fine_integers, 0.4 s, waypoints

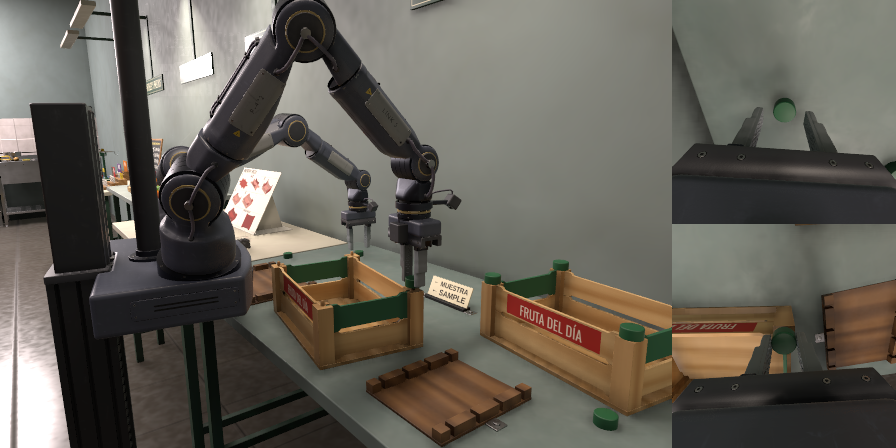R 445 -316 142, 0 1 -100, 8 -100 -1, 31. L 629 353 38, 0 0 -100, -100 -8 0, 52. Base. Camera -15 -1089 433, 36 91 -20, 93 -37 -3
44506,-31566,14198,-31329,-1296,46,3083,62903,35271,3813,23052,-21318,26,5203,0,0,0

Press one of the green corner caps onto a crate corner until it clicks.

44506,-31566,12598,-31375,-1320,-25,0,62838,35319,3807,23050,-21315,25,5203,47,68,-6
